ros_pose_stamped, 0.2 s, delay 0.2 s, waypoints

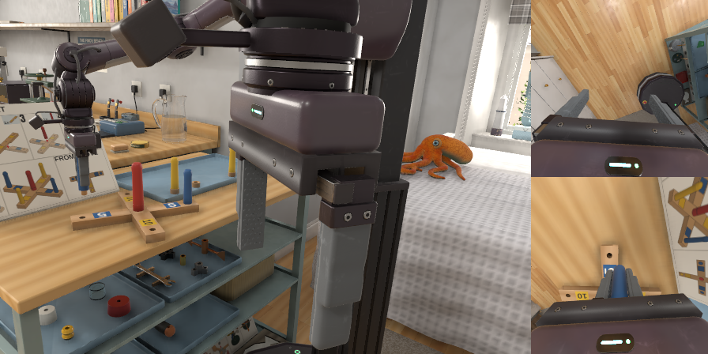R 518 -291 112, 0 0 -100, 23 -97 0, 22. L 375 520 283, 0 1 -100, 0 -100 -1, 110. Base. Camera 487 731 419, -39 -87 -29, -92 39 6
right_pose: {position: {x: 0.5184, y: -0.2912, z: 0.1118}, orientation: {x: -0.993, y: -0.118, z: 0.001, w: 0.001}}
right_gripper: {position: 0.0224}
left_pose: {position: {x: 0.3755, y: 0.5202, z: 0.2834}, orientation: {x: -1.000, y: 0.001, z: 0.000, w: 0.003}}
left_gripper: {position: 0.1100}
base: {forward: 0.0000, left: 0.0000, turn_left: 0.000}

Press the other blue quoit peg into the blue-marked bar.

right_pose: {position: {x: 0.5269, y: -0.2614, z: 0.0864}, orientation: {x: -0.993, y: -0.118, z: -0.001, w: 0.001}}
right_gripper: {position: 0.0004}
left_pose: {position: {x: 0.3752, y: 0.5199, z: 0.2837}, orientation: {x: -1.000, y: 0.001, z: -0.001, w: 0.002}}
base: {forward: -0.0001, left: 0.0000, turn_left: 0.000}
